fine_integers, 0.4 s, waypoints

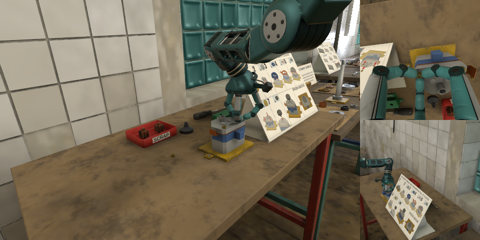R 516 -171 90, 0 1 -100, 51 86 1, 11, tips 0 -15 135, 11 7 136, -12 7 135. Base. Camera 67 351 346, 79 -51 -34, -56 -82 -8
51573,-17130,9036,-8350,-30269,-103,1130,0,-1527,13509,1134,655,13552,-1168,674,13515,0,0,0

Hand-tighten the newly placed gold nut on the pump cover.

51527,-17227,8936,-246,-31378,-64,537,0,-1139,13605,934,555,13652,-900,593,13597,17,0,-1
